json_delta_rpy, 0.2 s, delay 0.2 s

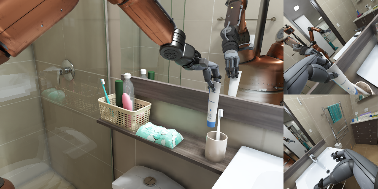R 533 -94 364, 29 90 -34, 90 -38 -22, 81, tips 13 -10 103, 18 89 104, 3 90 105, -11 90 102. L 613 488 266, 35 -3 -94, -81 -51 -28, 1, tips 13 -33 105, 18 -47 105, 3 -46 105, -11 -41 102. Camera 301 -182 474, 10 94 -32, 99 -10 0

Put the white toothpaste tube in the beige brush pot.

{"right": {"position": {"x": 0.0, "y": -0.1, "z": 0.0}}, "left": {"position": {"x": 1.7, "y": -1.0, "z": 0.0}, "grip": 0.00}}
